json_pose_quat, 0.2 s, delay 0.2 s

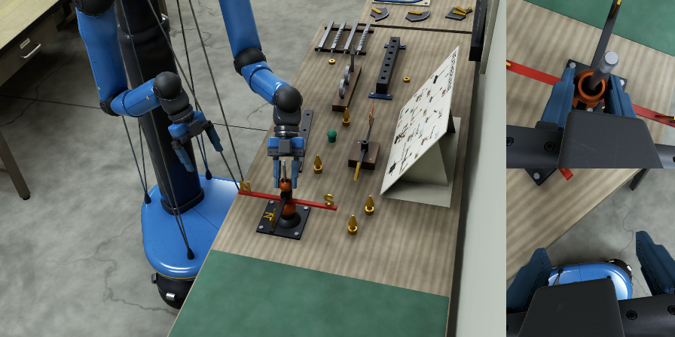R 404 -172 165, 42 6 -91, 3 -100 -5, 94. L 629 -75 141, 46 -52 -72, -76 -65 -1, 35. Base. Camera 1495 -818 1214, -60 45 -66, 66 75 -9
{"right": {"position": [0.404, -0.172, 0.165], "rotation": [0.028, -0.976, -0.008, -0.216], "gripper": 0.094}, "left": {"position": [0.629, -0.075, 0.141], "rotation": [0.152, 0.843, -0.388, 0.340], "gripper": 0.035}, "base": [0.000, 0.000, 0.000]}

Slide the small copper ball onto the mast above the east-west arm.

{"right": {"position": [0.404, -0.172, 0.164]}, "left": {"position": [0.628, -0.075, 0.133], "rotation": [0.152, 0.845, -0.388, 0.334], "gripper": 0.029}}
